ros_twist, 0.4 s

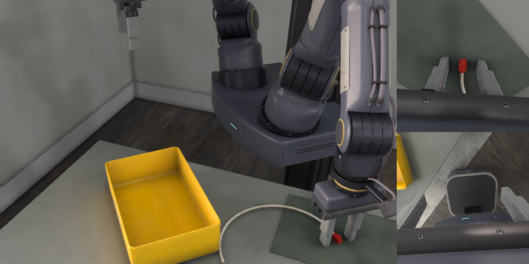R 440 44 268, 0 0 -100, 0 -100 0, 110. L 173 524 15, 0 0 -100, 100 -7 0, 40. Camera 600 947 581, -29 -79 -53, -94 34 0

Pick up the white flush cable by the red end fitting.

right_twist: {linear: {x: 0.000, y: 0.000, z: 0.000}, angular: {x: 0.00, y: 0.00, z: 0.00}}
right_gripper: {position: 0.110}
left_twist: {linear: {x: -0.001, y: 0.002, z: 0.000}, angular: {x: 0.00, y: 0.00, z: 0.00}}
left_gripper: {position: 0.000}
